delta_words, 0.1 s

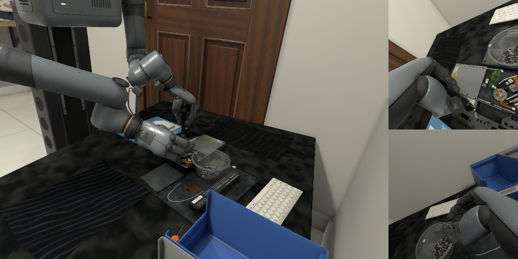R 0 326 570, 72 50 48, 56 -1 -83, 9, tips 17 29 123, 25 64 125, 6 44 75, -13 40 67. L -13 345 776, -2 100 3, -97 -1 -25, 8, tips 16 -34 123, 24 -58 124, 6 -59 124, -14 -43 56. Base. Camera 960, 3 44 90, 100 -7 0

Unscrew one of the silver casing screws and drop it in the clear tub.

R right 0 close 1t500500500i500500500m500499500r500501500 L left 2 up 3 near 1 tipaway 1 cw 18 tipleft 1 close 8t506463482i498520490m500518489r500500500 B500500500
